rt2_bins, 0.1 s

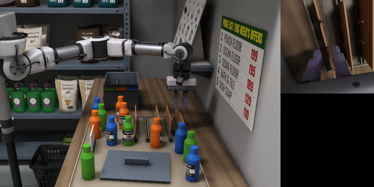R 863 73 118, 0 0 -100, -100 0 0, 22. Base. Camera 668 -1062 587, 3 94 -34, 100 -3 1

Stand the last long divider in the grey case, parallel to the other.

0 128 128 120 128 128 128 203 128 128 128
